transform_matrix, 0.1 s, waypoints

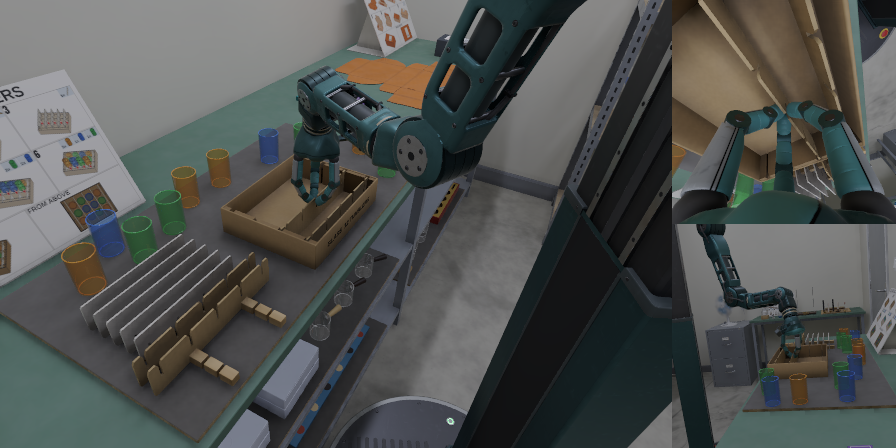R 314 -320 67, 2 15 -99, -8 99 14, 2, tips 0 -8 152, 11 6 153, -7 4 152. Base. Camera 259 427 569, 1 -79 -61, -100 -5 5
matrix: -0.997 -0.081 0.018 0.314 -0.078 0.986 0.147 -0.320 -0.030 0.145 -0.989 0.067; gripper: 0.002; thumb: 0.000 -0.008 0.152; index: 0.011 0.006 0.153; middle: -0.007 0.004 0.152
base: 0.000 0.000 0.000

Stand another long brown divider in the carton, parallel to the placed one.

matrix: -0.997 -0.081 0.018 0.314 -0.078 0.986 0.147 -0.320 -0.030 0.145 -0.989 0.070; gripper: 0.004; thumb: 0.000 -0.010 0.151; index: 0.012 0.007 0.152; middle: -0.007 0.005 0.152
